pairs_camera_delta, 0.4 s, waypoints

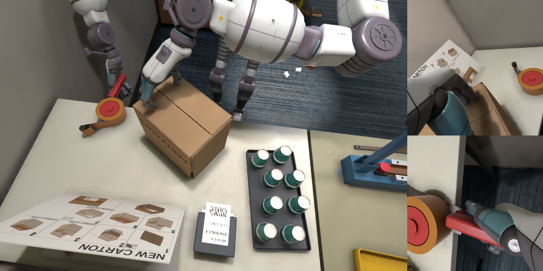R -307 -176 952, 71 70 0, -43 43 80, 0, tips 84 118 98, 32 65 100, 7 60 87. L -122 -137 677, -3 45 89, 69 -64 35, 86, tips 22 -5 154, 29 -112 155, 6 -111 154. Base. Camera 784, 3 -45 -89

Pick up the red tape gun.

R: position x=+5 y=-14 z=-64 rotation rx=+15.7 ry=+4.2 rz=-0.2 thumb thumb_x=-1 thumb_y=+0 thumb_z=+1 index index_x=+0 index_y=-1 index_z=-5 middle middle_x=+0 middle_y=+1 middle_z=-4 | L: position x=+0 y=+4 z=+7 rotation rx=+0.0 ry=+0.2 rz=+0.0 grip=+2 thumb thumb_x=+0 thumb_y=+1 thumb_z=+0 index index_x=+0 index_y=+0 index_z=+0 middle middle_x=+0 middle_y=-1 middle_z=+1 | base forward=+0 left=+0 turn_left=+0.0
